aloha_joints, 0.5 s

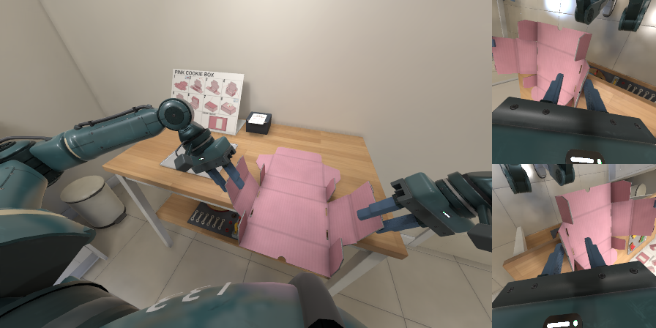R joints 70 67 -63 123 107 -74 55, 373 -167 132, 1 54 -84, 1 84 54, 41. L joints 70 64 -63 123 106 -75 56, 373 153 132, -1 -54 -84, 1 84 -54, 40. Torso joints 310. Base. Head 19 40. Camera 110 27 447, 73 24 -64, 32 -95 0
[1.229, 1.114, -1.095, 2.139, 1.859, -1.315, 0.970, 0.37, 1.228, 1.165, -1.097, 2.151, 1.863, -1.299, 0.954, 0.37, 0.310, 0.000, 0.000, 0.000, 0.324, 0.700]

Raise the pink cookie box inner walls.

[1.270, 0.995, -1.085, 2.143, 1.822, -1.336, 1.102, 0.36, 1.268, 1.045, -1.084, 2.159, 1.823, -1.322, 1.093, 0.37, 0.310, 0.000, 0.000, 0.000, 0.323, 0.700]
